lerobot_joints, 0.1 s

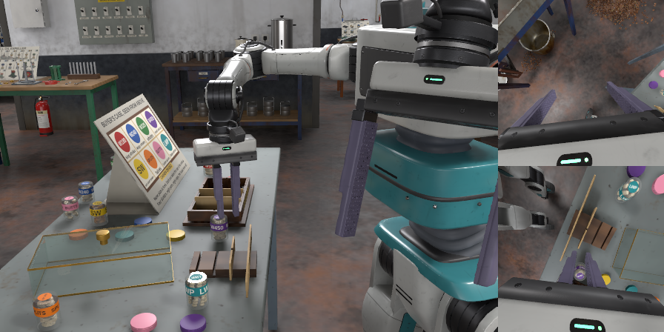R joints 89 49 -97 115 -93 84 -22, 405 -197 108, -1 -1 -100, 100 -4 -1, 22. L joints 114 85 -81 122 -87 110 -115, 366 424 321, 26 15 -95, 50 -87 0, 128. Torso joints 404. Base. Camera 615 782 539, -24 -92 -31, -96 27 -3
{"right_j1.pos": 89.1, "right_j2.pos": 48.5, "right_j3.pos": -96.9, "right_j4.pos": 114.7, "right_j5.pos": -93.5, "right_j6.pos": 83.9, "right_j7.pos": -21.6, "right_grip.pos": 17, "left_j1.pos": 114.3, "left_j2.pos": 85.5, "left_j3.pos": -81.2, "left_j4.pos": 122.3, "left_j5.pos": -86.8, "left_j6.pos": 109.9, "left_j7.pos": -115.3, "left_grip.pos": 100, "t1.pos": 404.0, "forward.pos": 0.0, "left.pos": 0.0, "turn_left.pos": 0.0}

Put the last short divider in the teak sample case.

{"right_j1.pos": 87.4, "right_j2.pos": 42.0, "right_j3.pos": -96.5, "right_j4.pos": 112.3, "right_j5.pos": -95.0, "right_j6.pos": 83.2, "right_j7.pos": -8.0, "right_grip.pos": 17, "left_j1.pos": 114.3, "left_j2.pos": 85.5, "left_j3.pos": -81.2, "left_j4.pos": 122.3, "left_j5.pos": -86.7, "left_j6.pos": 109.9, "left_j7.pos": -115.3, "left_grip.pos": 100, "t1.pos": 403.9, "forward.pos": 0.0, "left.pos": 0.0, "turn_left.pos": 0.0}
